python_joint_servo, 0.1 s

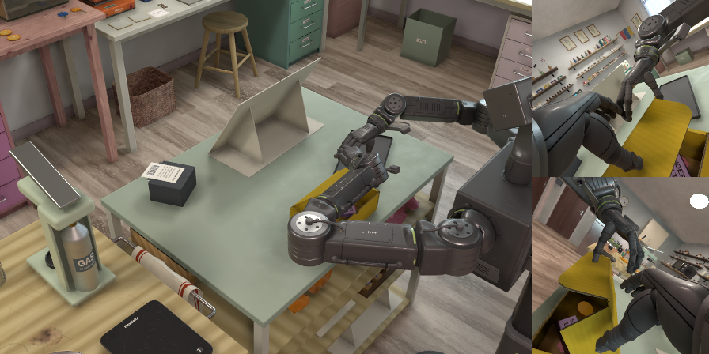R joints 70 49 -71 94 127 -52 -52, 518 -82 968, -3 44 -90, 18 89 43, 80, tips 12 -7 104, 18 85 105, 4 86 105, -10 86 102, -23 85 87. L joints 87 41 -89 129 32 -58 75, 484 -7 1002, 30 -29 -91, -79 46 -41, 70, tips 13 2 104, 17 -80 106, 4 -81 105, -10 -81 102, -24 -82 89. Torso joints 675. Base. Camera -224 1139 2027, 52 -58 -62, -74 -68 1
right.servo_j([1.229, 0.851, -1.247, 1.640, 2.215, -0.900, -0.905])
right.gripper.move(0.080)
right.move_thumb(0.012, -0.007, 0.104)
right.move_index(0.018, 0.085, 0.105)
right.move_middle(0.004, 0.086, 0.105)
right.move_ring(-0.010, 0.086, 0.102)
right.move_little(-0.023, 0.085, 0.087)
left.servo_j([1.510, 0.715, -1.549, 2.255, 0.565, -1.017, 1.307])
left.gripper.move(0.070)
left.move_thumb(0.013, 0.002, 0.104)
left.move_index(0.017, -0.080, 0.106)
left.move_middle(0.004, -0.081, 0.105)
left.move_ring(-0.010, -0.081, 0.102)
left.move_little(-0.024, -0.082, 0.089)
torso.move(0.675)
base.move(0.000, 0.000, 0.000)

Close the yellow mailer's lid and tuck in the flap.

right.servo_j([1.252, 0.765, -1.241, 1.485, 2.217, -0.987, -0.969])
right.move_index(0.017, 0.086, 0.105)
right.move_little(-0.023, 0.085, 0.088)
left.servo_j([1.507, 0.716, -1.549, 2.253, 0.558, -1.014, 1.308])
left.move_thumb(0.012, 0.002, 0.104)
left.move_index(0.018, -0.081, 0.106)
